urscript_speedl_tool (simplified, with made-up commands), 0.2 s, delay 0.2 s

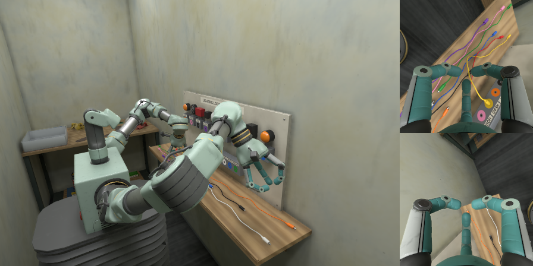R 197 356 565, 50 81 -30, -69 59 42, 23, tips 0 -19 133, 17 9 133, -17 9 132. L -157 500 1215, -20 81 55, -27 -59 76, 21, tips 0 19 133, 16 -9 133, -16 -9 133. Base. Camera 640, -1 31 95, 100 4 0

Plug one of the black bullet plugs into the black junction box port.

right: speedl(in_tool([0.000, 0.000, 0.000, 0.00, 0.00, 0.00]), a=5)
right: rq_move(214)
right: set_thumb([0.000, 0.000, 0.000])
right: set_index([0.000, 0.000, 0.000])
right: set_middle([0.000, 0.000, 0.000])
left: speedl(in_tool([-0.005, -0.113, 0.162, -0.02, 0.00, -0.06]), a=5)
left: rq_move(216)
left: set_thumb([0.000, 0.000, 0.000])
left: set_index([0.000, 0.000, 0.000])
left: set_middle([0.000, 0.000, 0.000])
set_base([0.000, 0.000, 0.00])
